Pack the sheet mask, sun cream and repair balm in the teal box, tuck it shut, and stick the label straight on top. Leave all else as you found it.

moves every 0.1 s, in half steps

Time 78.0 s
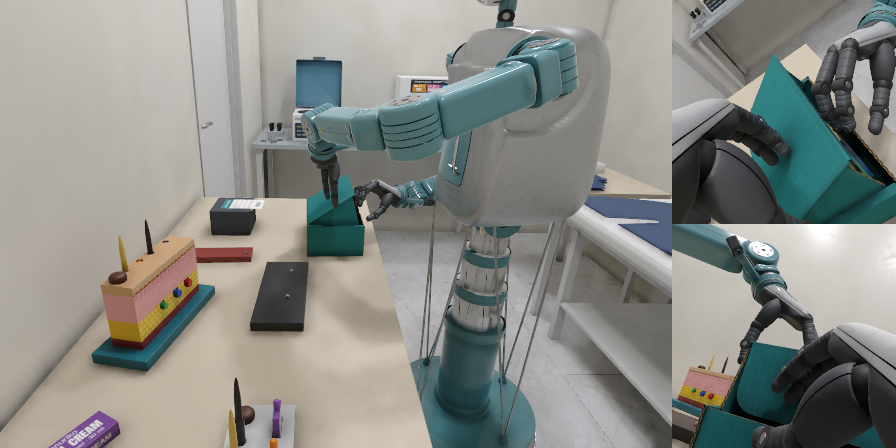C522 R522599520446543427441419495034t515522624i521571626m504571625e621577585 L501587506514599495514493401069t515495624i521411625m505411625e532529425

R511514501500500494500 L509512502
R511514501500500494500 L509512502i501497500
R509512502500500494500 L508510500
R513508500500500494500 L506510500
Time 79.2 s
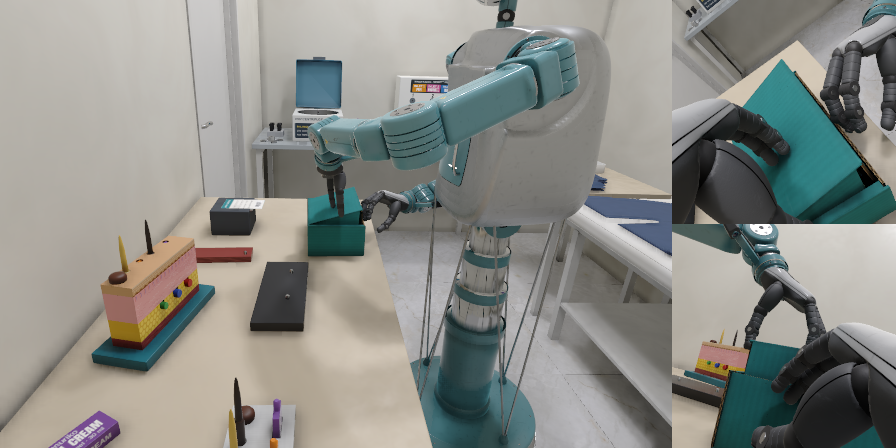C522 R529608520454551428430429494034t515522624i521571626m504571625e625575587 L505594507514599495513493401070t515495624i521410625m505411625e534533424

L506520500
L504520501
R498504499 L504520499i500500501
L504518499i500500501
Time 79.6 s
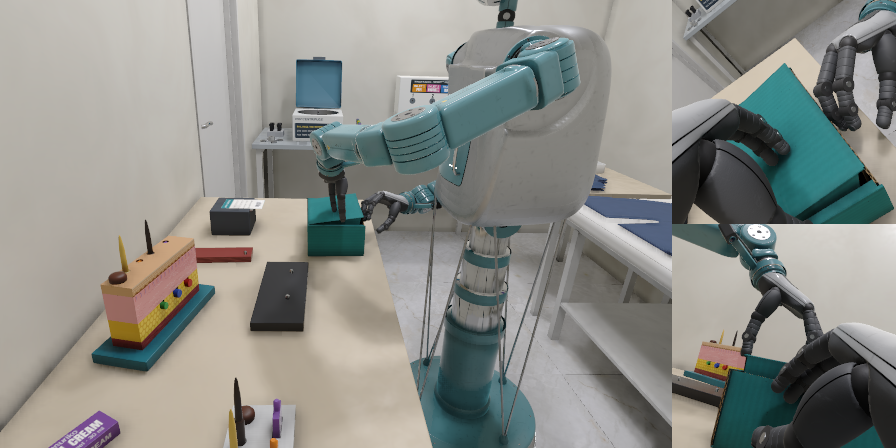C522 R528608520453551428430428494034t515522624i521571626m505572625e625575587 L505597507514599495514493401069t515495624i522410625m504411625e534534424

L501518498m499499501
L501518498
L501516498i500500499
hold
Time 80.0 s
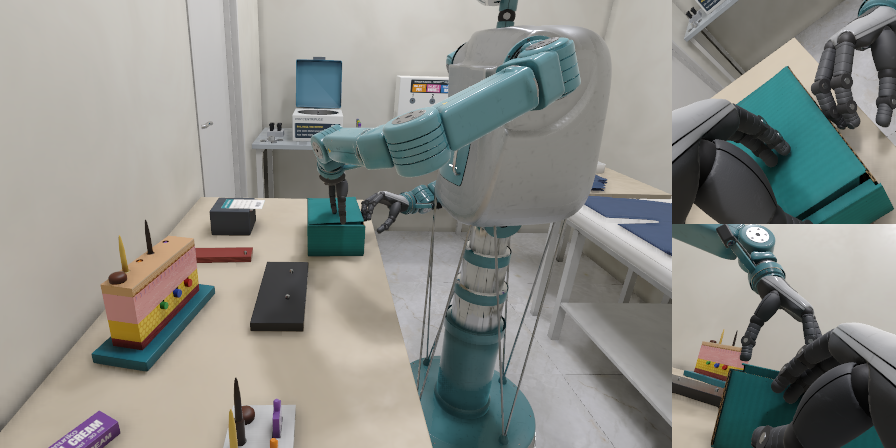C522 R529608520453551428430428494034t515522624i521571626m505572625e625575587 L506598507513599496514494401069t515495624i522410626m504412624e535535424

hold
Rm499499501
Lm500497502
Rm498498500
L501508496
L499502498m501496502
L498496499
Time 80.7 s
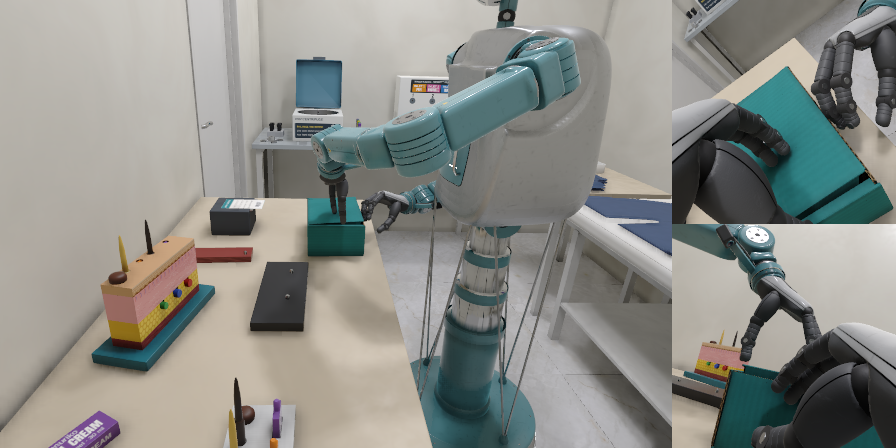C522 R529608520453551428431428494034t515522624i521571626m504571626e625575587 L506598507513599496513494401069t515495624i521410625m504411625e535535424

L496490499
L494482500
L494478500m500501500
L494478500m499502499
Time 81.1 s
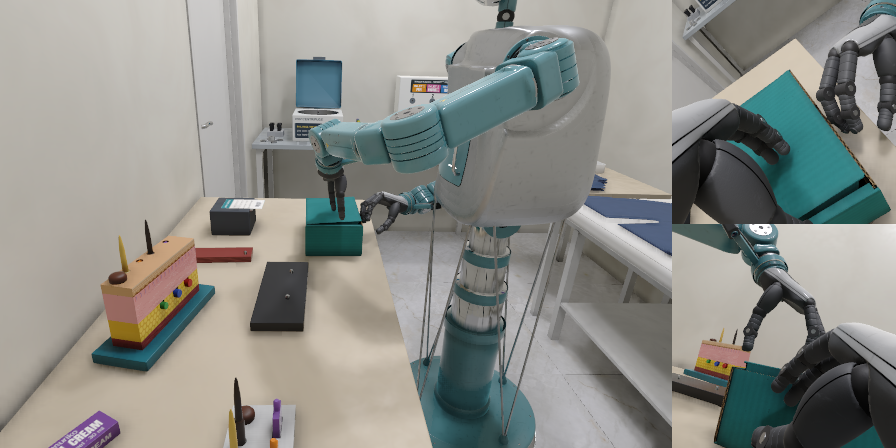C522 R528609520454552428430429494033t515522624i521571626m503570625e625576587 L505595507514599494513493401071t515495624i521410625m505408626e534533424

Rm501501500 L494482500
L494488500m500501499
hold
Rm501501500
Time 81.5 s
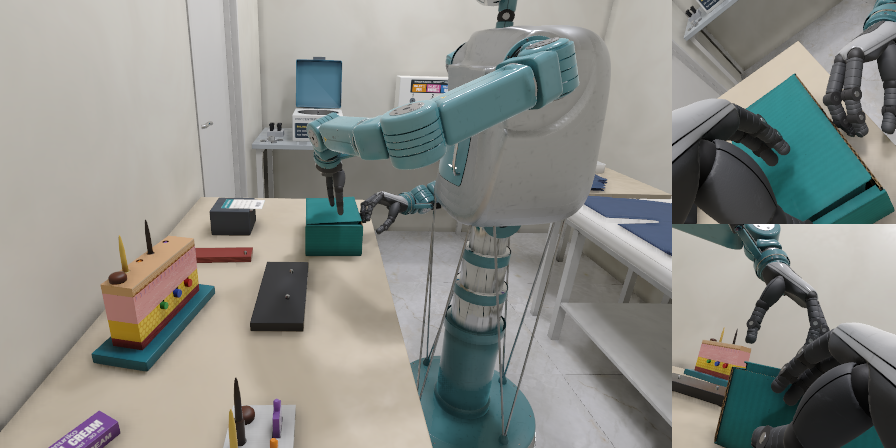C522 R528609520454552428430429494033t515522624i521571626m504570625e625576587 L504592507514599494513492401070t515495624i521410625m504411625e534532424

hold
Rm500501500
L505508503500502500500e498496501
L510514505
L514520504
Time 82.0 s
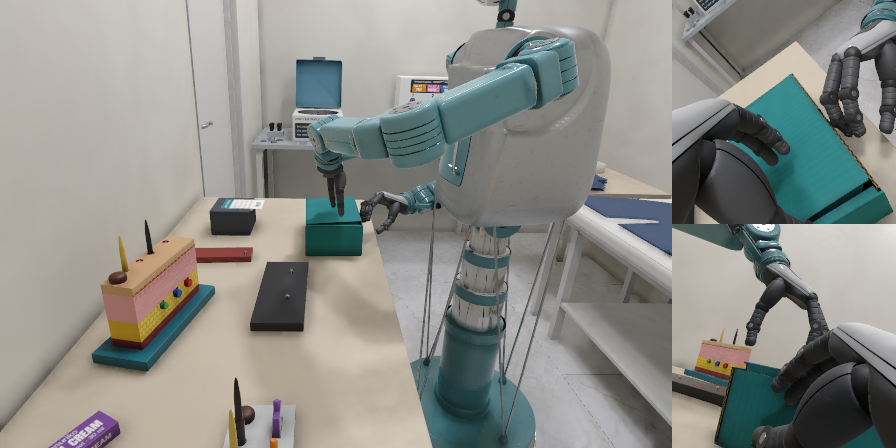C522 R528609520454552428430429494034t515522624i521571626m504571625e625576587 L505593507514599494512492401070t515495624i521410625m504411625e533532425

L514524504
L509522503
L505516503
L502512501
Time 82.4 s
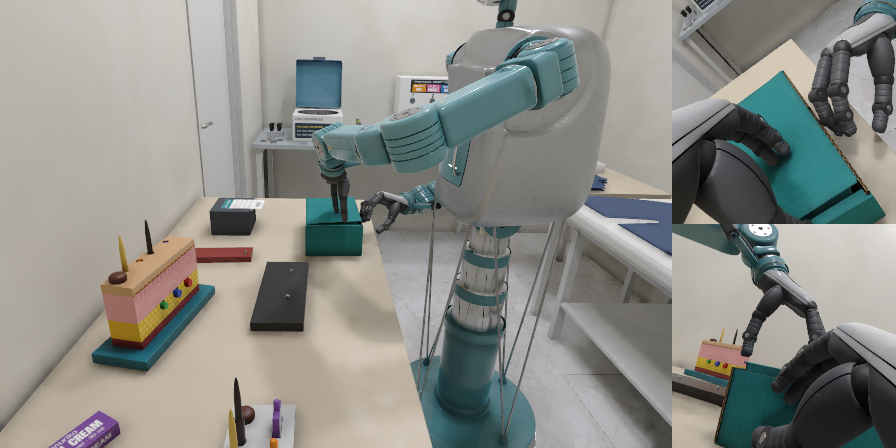C522 R528609520454552428430429494034t515522624i521571626m504571625e625576587 L507597508514599494512492401069t515495624i521410625m504411625e534534425

L502510499
L502512499
L502512499
L502510499
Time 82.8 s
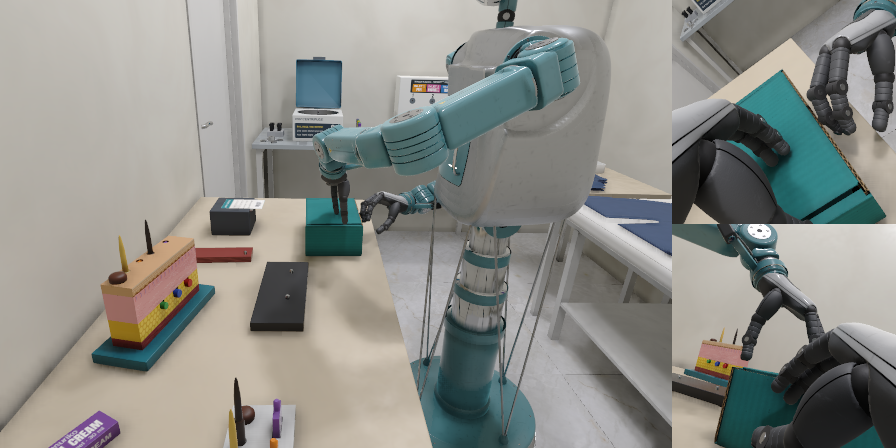C522 R528609520454552428430429494034t515522624i521571626m504571625e625576587 L507598508514599495513493401069t515495624i521410625m504412625e534535425

Lm500498501
hold
hold
R505472517m500501500 L499480498t500496500i500506500m500504501
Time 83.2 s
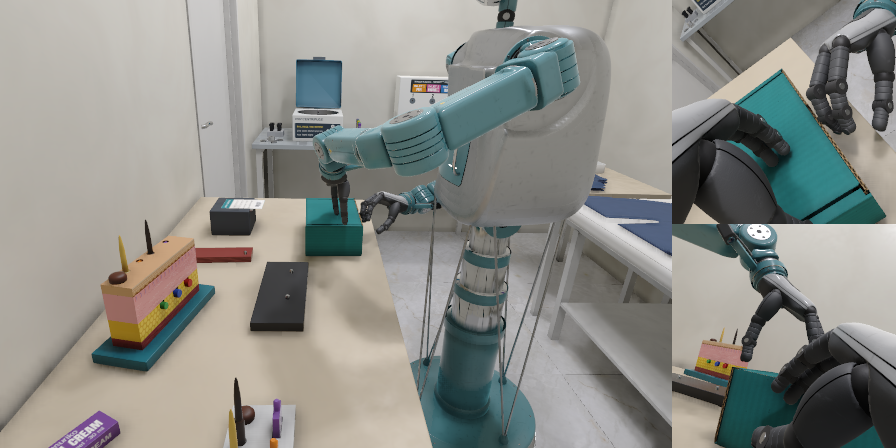C522 R528609520454552428430429494034t515522624i521571626m504571625e625576587 L507599508514599495513493401069t515495624i521410625m504412625e534535425

R506444534 L494456495498500501500t500490500i500511501m500510501
R489432539506506500500 L473438493502494508500t500489500i500513500m500512500
R463436538513512500500 L453436489504488513500t500489500i500512500m500512500
R443444534517516501500 L437436485507484517500t500490500i500512500m500512500
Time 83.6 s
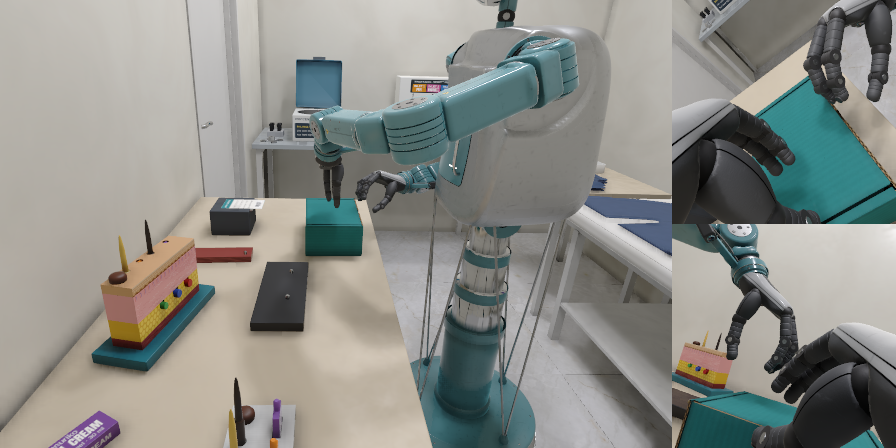C522 R524595529450556434429430494034t515522624i521571626m504572625e625573598 L500586506508600497519496402042t515483625i521426625m504425626e534530423

R428454532519518501500 L435442486508484519500t500491500i500505500m500506500
R413468530521520500500 L457464490504490513500t500496500i500505500m500505500e499478490
R402476527523522499500e402518527 Lt500497499i500504499m500503499
R397482525525524499500e394518515 Lt500499500i500502500
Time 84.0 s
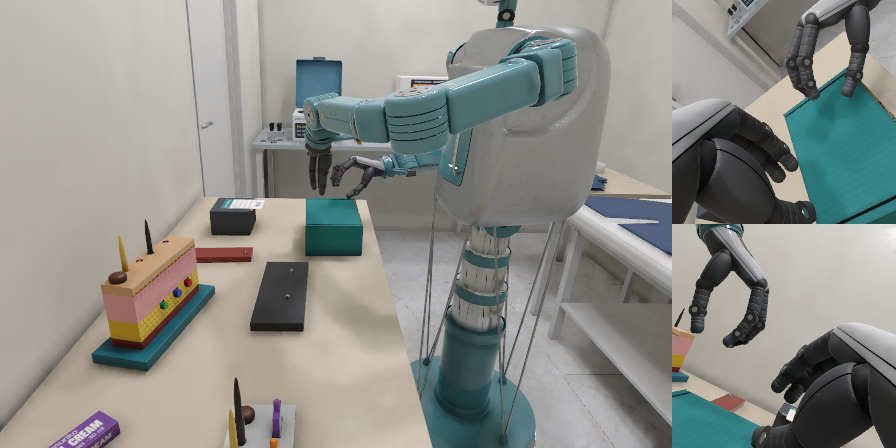C522 R507589535443564449429430493034t515522624i521571626m504572625e608576606 L492580505500600500525500403029t515477624i521432625m504432626e534526420

R394486521524524497500e392514501 Lt500498500i500501500
R393488519524524495500e392512488 Lt500492498i499504499m500503499
R391488518524524495500e395506477 Lt500499500i500501500m500499500
R392486517524522495500 L500500500t500495499i500503499m500501500
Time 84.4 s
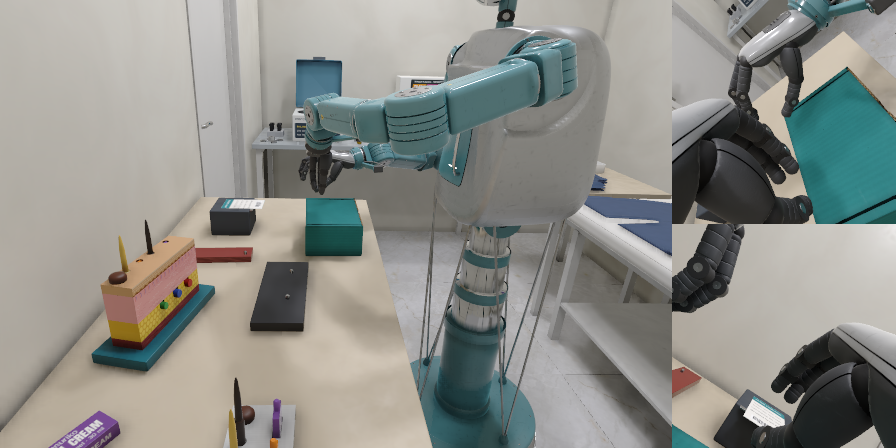C522 R481586540437573474425434494034t515522624i521571626m504572625e585579604 L492580505500600500525500403023t515472624i521435625m504433625e534526420

R390484516524522495500 Lt500502501i500497501m500499501
R391484514523524493500
R397484512521522494500
R435490507513514496500
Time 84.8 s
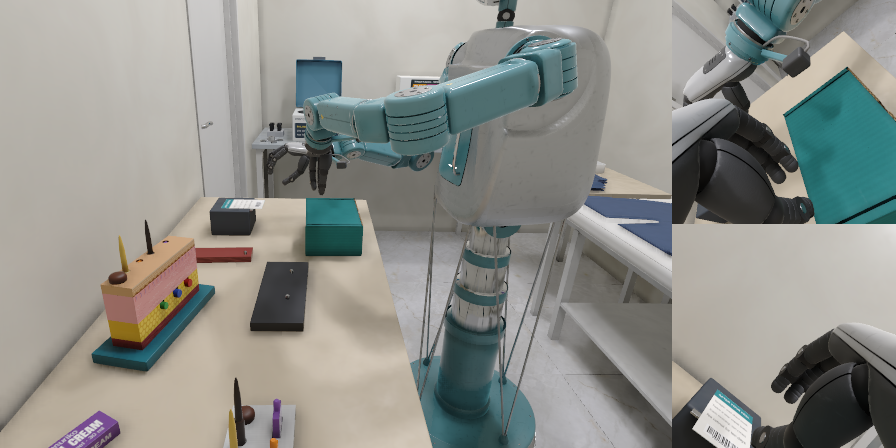C522 R462584543438578494422438496034t515522624i521571626m504572625e565576594 L492580505500600500525500403025t515473624i521433626m504433625e534526420

hold
R501500502
hold
R500506500
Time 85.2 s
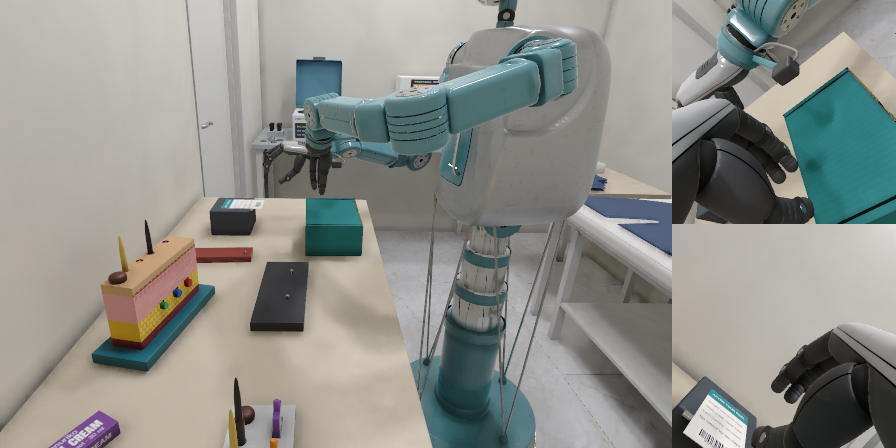C522 R459583544438579497421438496034t515522624i521571626m504572625e563576592 L492580505500600500525500403025t515473624i521433626m504433625e534526420

R496530499501500502500e504504499
R491556498499500504500e512508490
R489570499499500504500e515510481
R491570498499500504500e509506483
